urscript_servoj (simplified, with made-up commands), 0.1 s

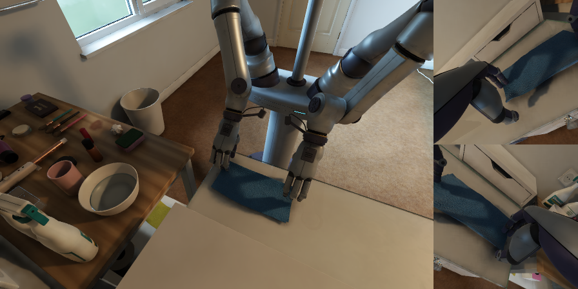R joints -21 47 107 77 -26 -73, 517 -51 773, 1 0 -100, 100 9 1, 45, tips 16 21 137, 25 82 138, 6 82 138, -15 82 133. L joints 3 38 136 -152 39 147, 496 170 773, 2 1 -100, -100 -9 -2, 70, tips 16 -8 137, 26 -94 138, 5 -95 138, -16 -95 134. Camera 924 191 1358, -56 -40 -73, -54 84 -5
right: servoj([-0.3645, 0.8242, 1.8607, 1.3376, -0.4486, -1.2827])
right: rq_move(147)
right: set_thumb([0.016, 0.021, 0.137])
right: set_index([0.025, 0.082, 0.138])
right: set_middle([0.006, 0.082, 0.138])
right: set_ring([-0.015, 0.082, 0.133])
left: servoj([0.0473, 0.6705, 2.3800, -2.6521, 0.6867, 2.5572])
left: rq_move(86)
left: set_thumb([0.016, -0.008, 0.137])
left: set_index([0.026, -0.094, 0.138])
left: set_middle([0.005, -0.095, 0.138])
left: set_ring([-0.016, -0.095, 0.134])

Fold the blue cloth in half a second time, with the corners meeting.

right: servoj([-0.3613, 0.7794, 1.8458, 1.4586, -0.4363, -1.4204])
right: rq_move(146)
right: set_middle([0.005, 0.082, 0.138])
right: set_ring([-0.014, 0.082, 0.133])
left: servoj([0.0205, 0.6155, 2.3796, -2.5867, 0.6406, 2.5075])
left: set_thumb([0.017, -0.008, 0.137])
left: set_index([0.027, -0.094, 0.138])
